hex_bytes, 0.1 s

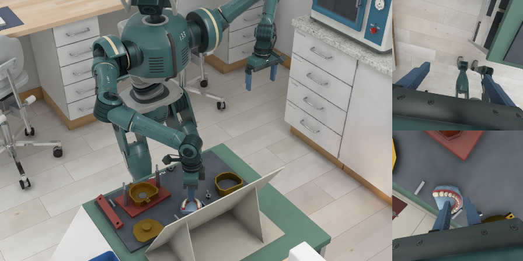R -26 1240 1273, -1 100 0, 5 1 100, 28. L 239 1060 1698, 0 100 0, -82 0 -57, 110. Base. Camera 1297, -1 61 80, 100 1 0

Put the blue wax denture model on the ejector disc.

7FB7FE824800800800BFB800800800800800800000800800800
